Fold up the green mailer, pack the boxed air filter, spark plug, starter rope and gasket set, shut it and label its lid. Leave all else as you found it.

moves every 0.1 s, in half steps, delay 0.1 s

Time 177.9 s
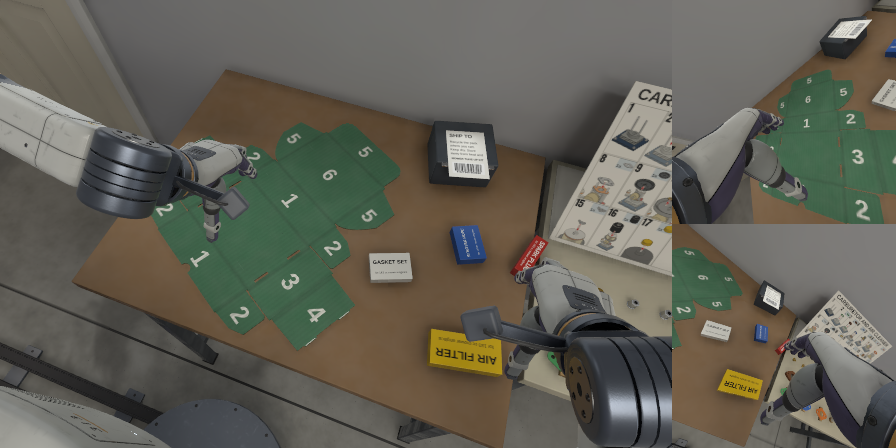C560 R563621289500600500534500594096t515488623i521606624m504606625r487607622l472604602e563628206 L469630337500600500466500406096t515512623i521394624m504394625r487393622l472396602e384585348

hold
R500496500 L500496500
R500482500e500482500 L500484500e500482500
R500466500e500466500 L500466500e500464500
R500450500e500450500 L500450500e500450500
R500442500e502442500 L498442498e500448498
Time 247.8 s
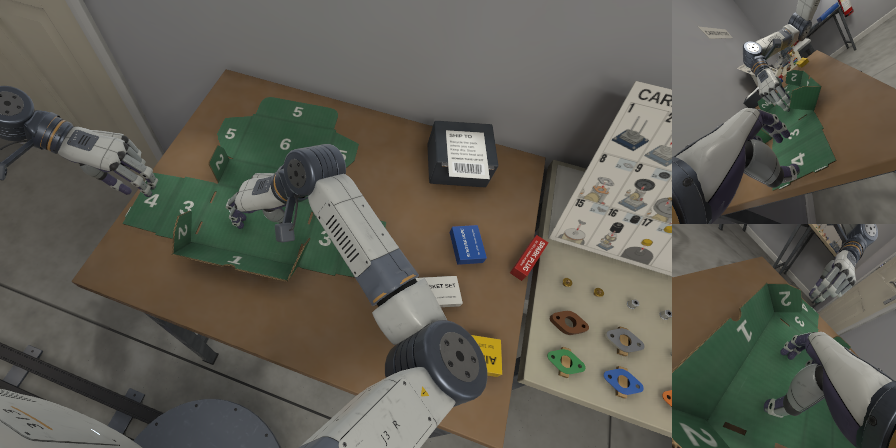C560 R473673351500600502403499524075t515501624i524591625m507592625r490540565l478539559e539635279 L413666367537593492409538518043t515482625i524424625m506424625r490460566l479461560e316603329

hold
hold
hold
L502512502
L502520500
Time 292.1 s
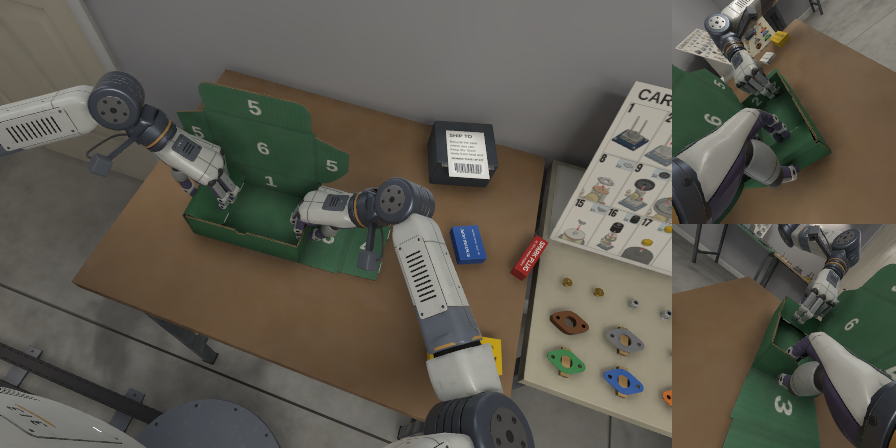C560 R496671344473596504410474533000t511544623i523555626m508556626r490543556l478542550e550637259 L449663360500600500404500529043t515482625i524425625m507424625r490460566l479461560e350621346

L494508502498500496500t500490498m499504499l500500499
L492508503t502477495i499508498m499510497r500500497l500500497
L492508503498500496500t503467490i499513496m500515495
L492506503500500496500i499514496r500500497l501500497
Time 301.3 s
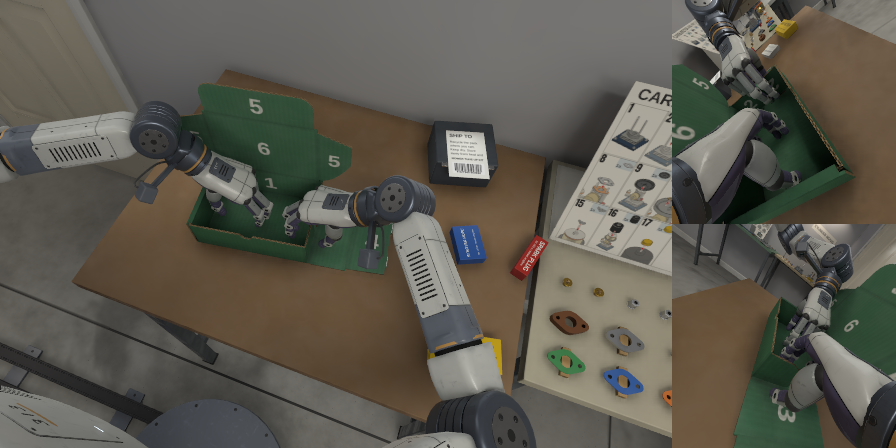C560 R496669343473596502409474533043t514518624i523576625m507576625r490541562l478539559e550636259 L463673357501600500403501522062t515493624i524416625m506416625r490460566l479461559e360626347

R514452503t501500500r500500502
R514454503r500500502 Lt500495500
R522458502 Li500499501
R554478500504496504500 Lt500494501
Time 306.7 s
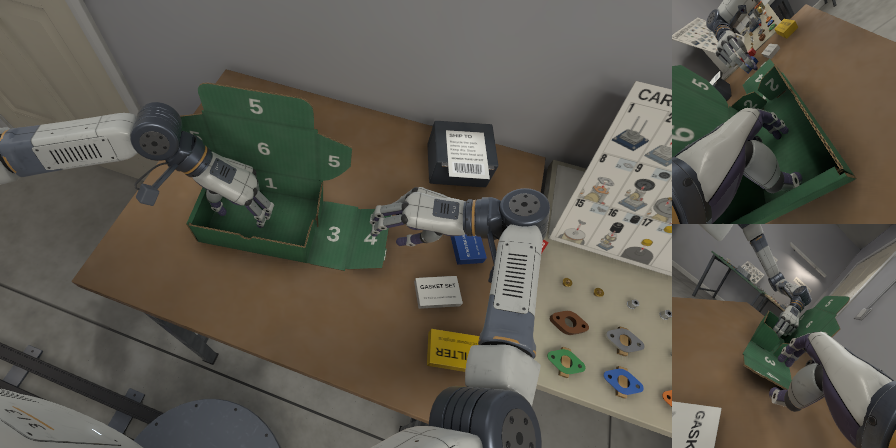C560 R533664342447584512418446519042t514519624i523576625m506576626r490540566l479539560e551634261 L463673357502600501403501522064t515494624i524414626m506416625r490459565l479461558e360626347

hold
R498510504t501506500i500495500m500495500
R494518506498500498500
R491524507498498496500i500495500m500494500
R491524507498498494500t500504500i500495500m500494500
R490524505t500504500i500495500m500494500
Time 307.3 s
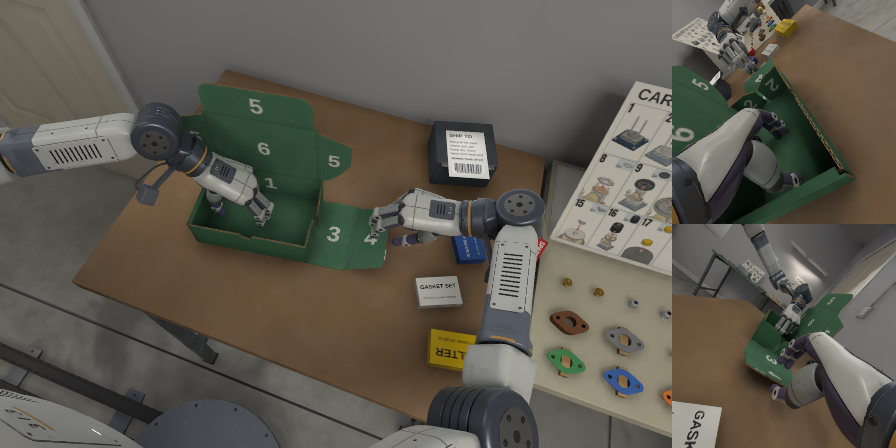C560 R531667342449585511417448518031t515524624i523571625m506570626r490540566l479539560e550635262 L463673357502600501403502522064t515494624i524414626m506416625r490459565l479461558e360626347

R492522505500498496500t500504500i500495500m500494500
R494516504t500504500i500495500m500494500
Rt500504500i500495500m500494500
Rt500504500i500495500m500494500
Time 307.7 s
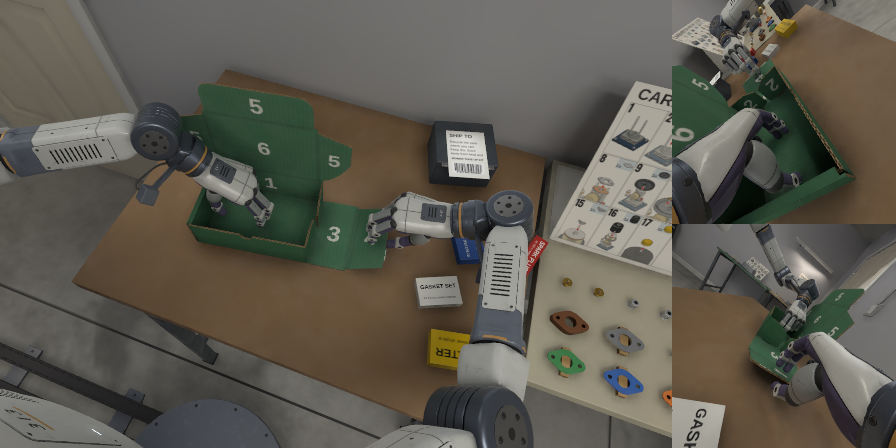C560 R530670342451586510415450518021t515528625i523565625m506563626r490540566l479539560e549635262 L463673357502600501403502522064t515494624i524414626m506416625r490459565l479461558e360626347

Rt500504500i500495500m500494500
Rt499505500i500495500m500494500
Rt499505500i500495500m500494500
Rt500503500i500495500m500499499
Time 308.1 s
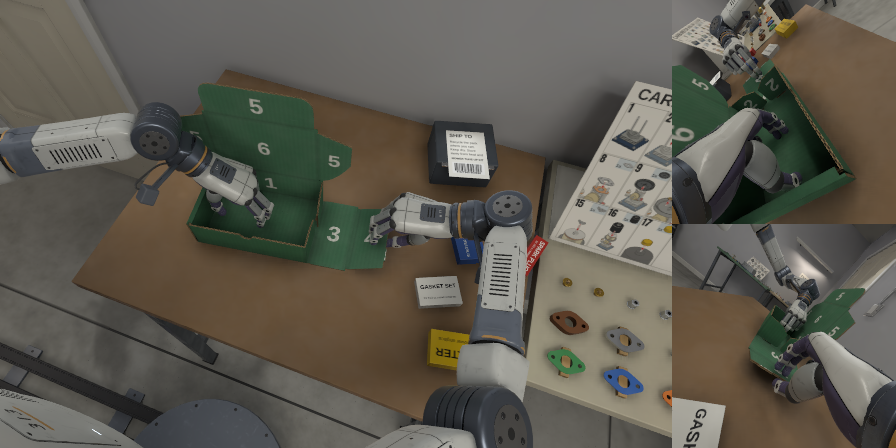C560 R530670342451586510415450518009t515533625i524558626m506556626r490540566l479539560e549635262 L463673357502600501403502522064t515494624i524414626m506416625r490459565l479461558e360626347

Rt500500499i500494500
Rt500503499m500497499
Rt501515495i499495497m499491497r500500499l500500498
Rt503527490i497490495m499487494r500500497l500500497
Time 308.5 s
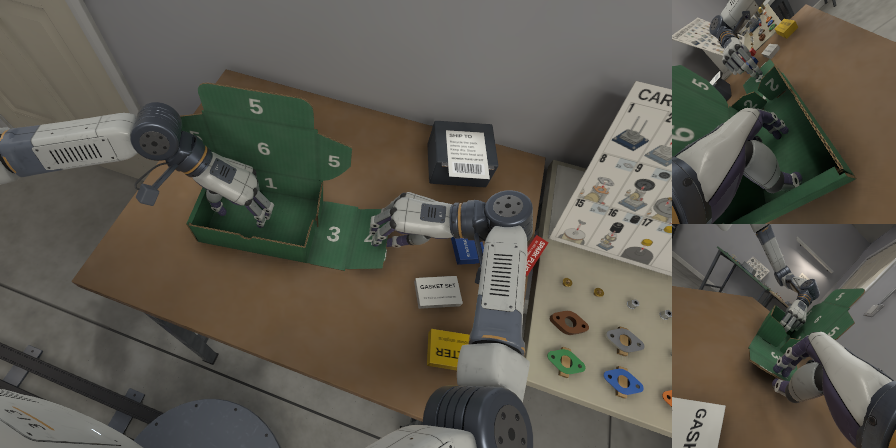C560 R530670342451586510416449518007t515533625i524554626m506555625r490540566l479539560e550635262 L463673357502600501403502522064t515494624i524414626m506416625r490459565l479461558e360626347

R500504506t504536484i496486493m498483491l501500497
R496498506501500508500t504533485i497487494m498482490r500500497l501501497
R489490507501500512500t503530486m497481489r500500497
R477484508498500498500m496481489l500500498
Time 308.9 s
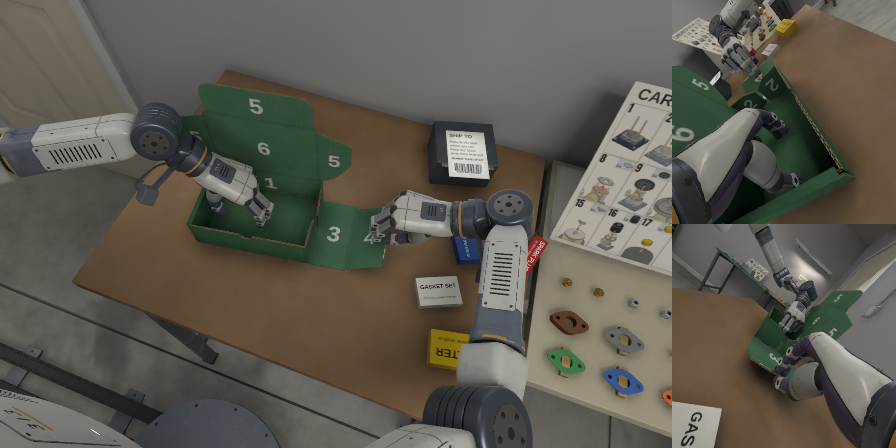C560 R529668343447584511418446517000t516539623i523553625m509555626r490540562l479540556e549636262 L463673357502600501403502522064t515494624i524414626m506416625r490459565l479461558e360626347

R465480513492500475500r500500497l500500498e517482487
R457480513491500461500e523470490
R455484516491500457500i497487494r500501497l500501498
R457492513491500459500
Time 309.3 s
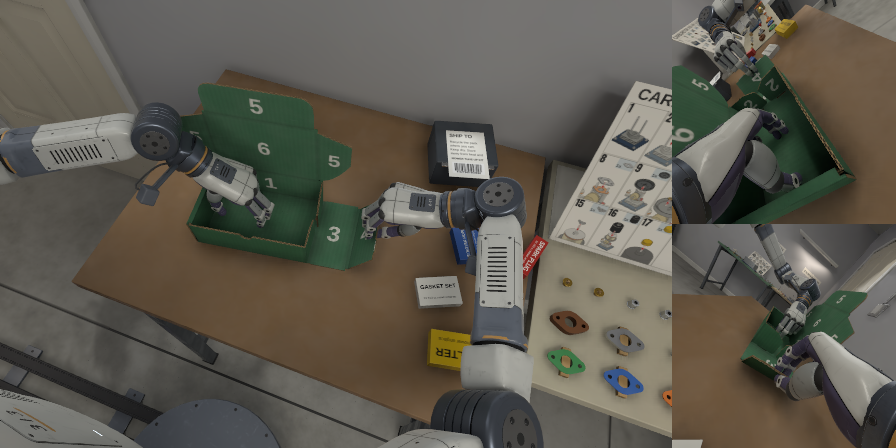C560 R524664343458590509412457519000t515540623i523552625m506552625r490540559l479540554e552633260 L463673357502600501403502522064t515495624i524415626m506416625r490459565l479461558e360626347

R459498513489500459500t503526488r500501498l500501498
R461504513489500459500
R459508515491500457500
R459512515491500457500t503525488r500501499l500501499
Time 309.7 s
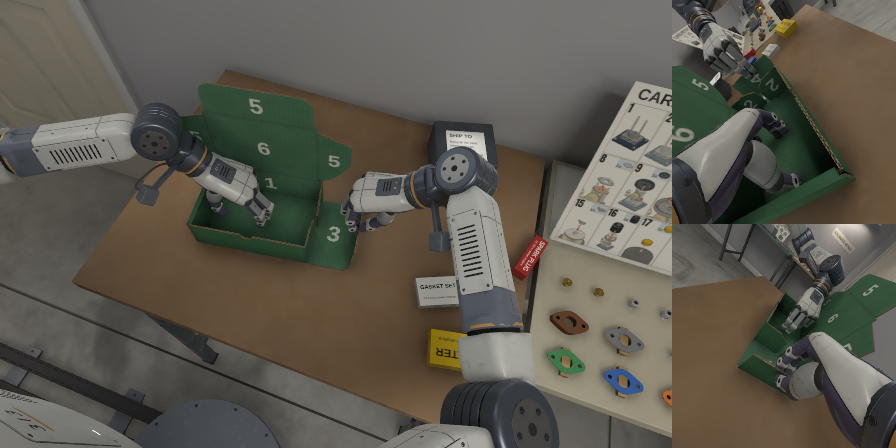C560 R518662345484599503403484521000t515541623i523552625m506553625r490541557l478541552e553628263 L463673357502600501403502522064t515494624i524415626m506416625r490459565l479461558e360626347

R459514513491500459500
R465512513491500463500
R469502512494500470500t503524489i497486493r499502499
R477478512
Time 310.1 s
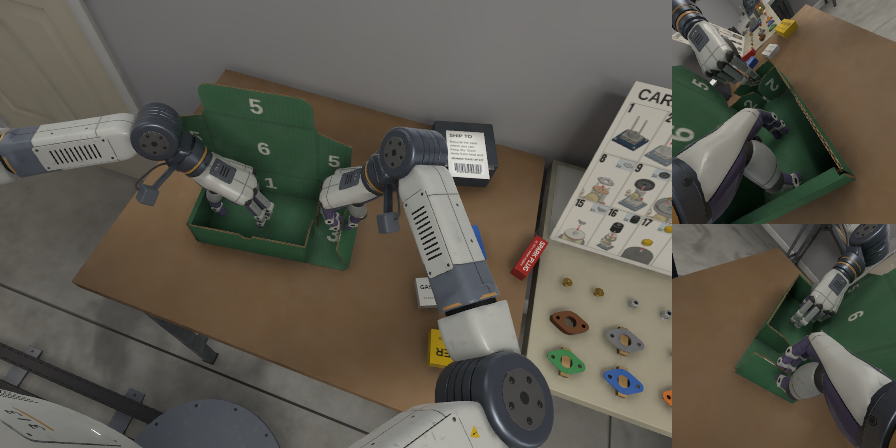C560 R512663346512599497403512521000t515541622i523553625m506553625r490542556l478542551e551625270 L463673357502600501403502522064t515494624i524414626m506416625r490459565l479461558e360626347

R481456510500498498500t503523489m499482489
R485444509501498510500
R481444510501500514500
R467456513500500504500
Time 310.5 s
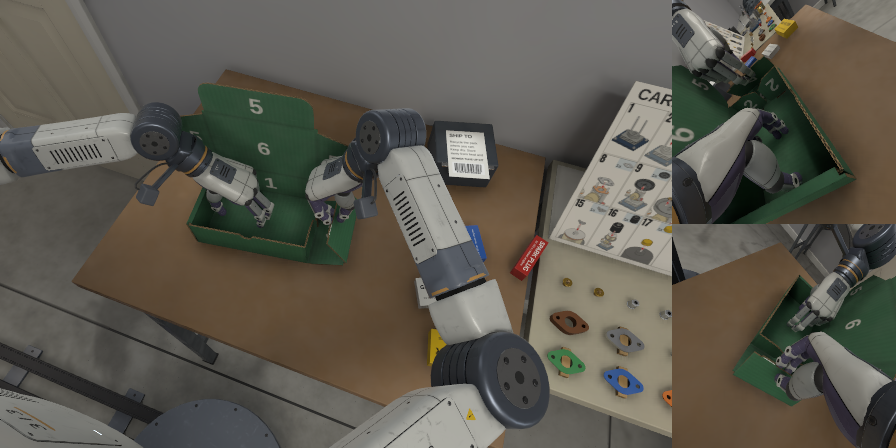C560 R508655347516599496403516520000t516541623i525553625m505553626r490543556l478542551e550621274 L463673357502600501403502522064t515494624i524415626m506416625r490459565l479461558e360626347

R451472516497500490500
R439486519494500476500e472474552
R433498519494500470500
R431508519493500466500
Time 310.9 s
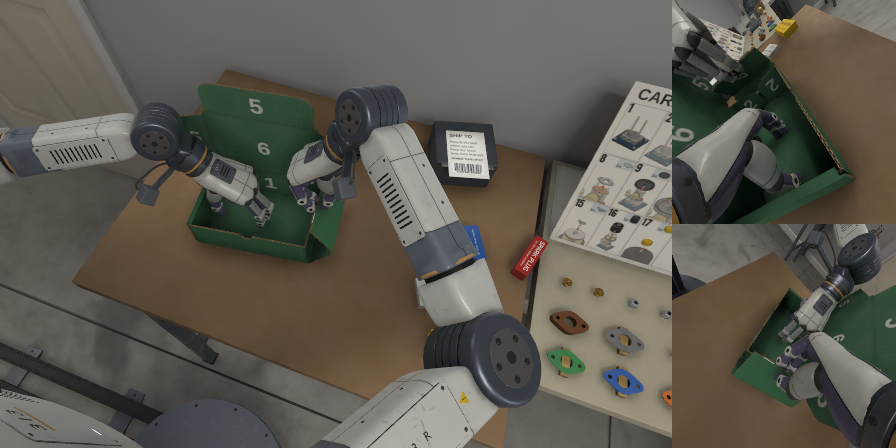C560 R499649349524597494405525520000t516541622i526553625m505553626r490543556l478542551e545617283 L463673357502600501403502522064t515494624i524415626m506416625r490459565l479461558e360626347

R437514519493500468500t502522490i494485492m499481487
R459512515494500478500
hold
hold
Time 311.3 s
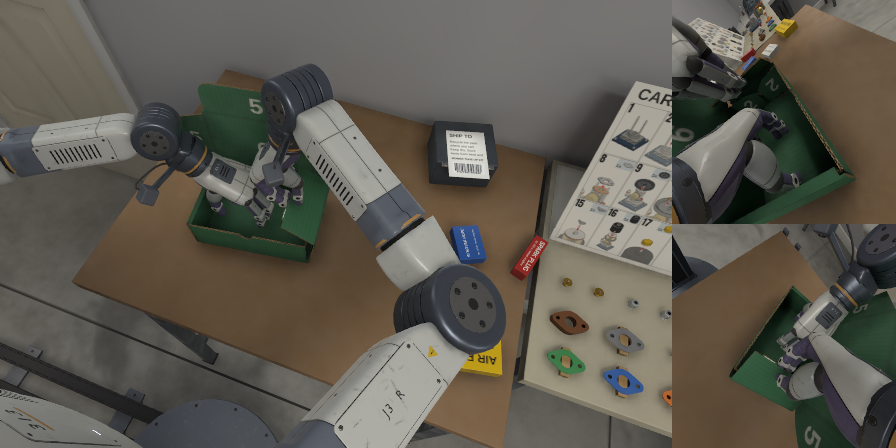C560 R489650351542590491412543519000t515542622i520554625m507553626r490543556l478542551e538614291 L463673357502600501403502522064t515494623i524414626m506416625r490459565l479461558e360626347

R502506506
hold
Rt502521491
Rt501511496i501491496m499490494
Rt500501500i500499500m500499500
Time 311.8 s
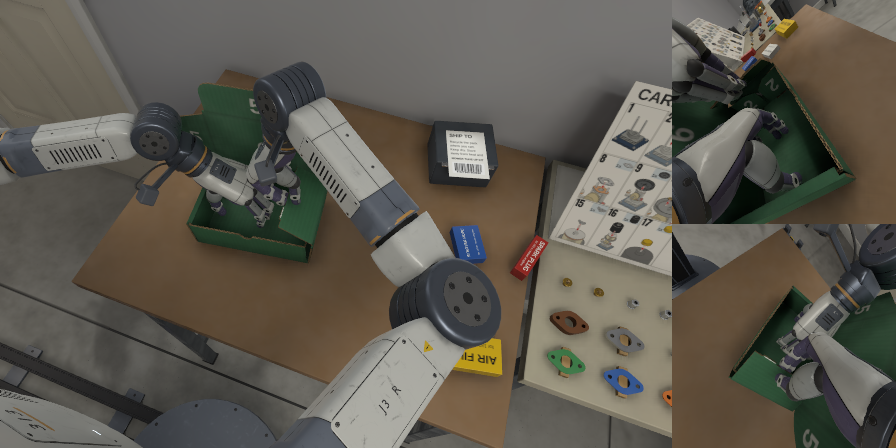C560 R489650351542590491412543519000t515541622i519554625m507553626r490543556l478542551e538614291 L463673357502600501403502522064t515494624i524414626m506416625r490459565l479461558e360626347

Rt500498500i499502500m500502500
Rt500496500i499504500m500504500
R502504506t500489500i499511500m500511498r500499502l500499501
Rt500476500i501520500m500518499r501496503l501498505
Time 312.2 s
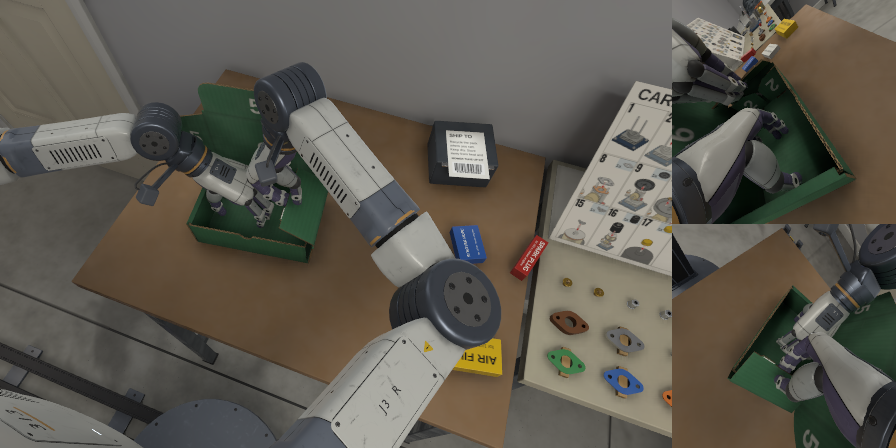C560 R489650351542590491412543519003t515538623i519557625m507556626r490543556l478542551e538614291 L463673357502600501403502522064t515494624i524414626m506416625r490459565l479461558e360626347

Rt500474500i502515500m500513499r500499505l500499503
Rt500478500i502509500m500511500r500499504l501499505
Rt500487500r500501505l501499504
Ri502502500
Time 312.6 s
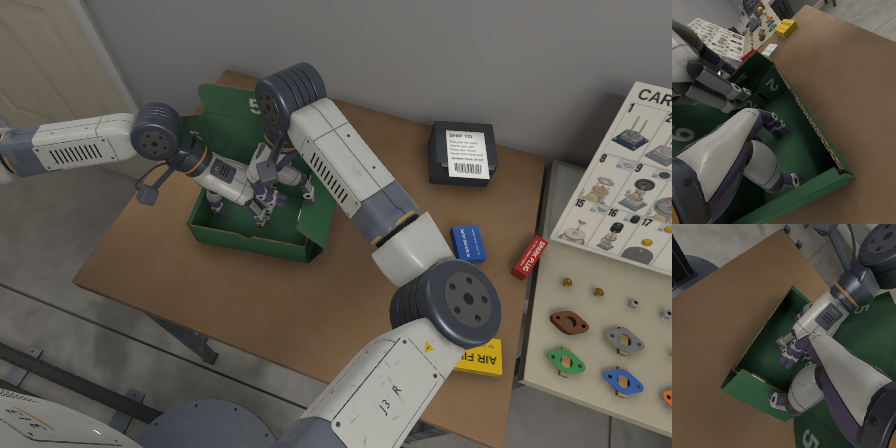C560 R489650351541591491411542519051t515509623i521575625m507574625r490541561l478540556e538614291 L463673357502600501403502522064t515494624i524414626m506416625r490459565l479461558e360626347

Rt500505501i502501500r500500503l500499502
Rt500510501r500500502
Rt500511501l500500501
Rt500509500r500499501
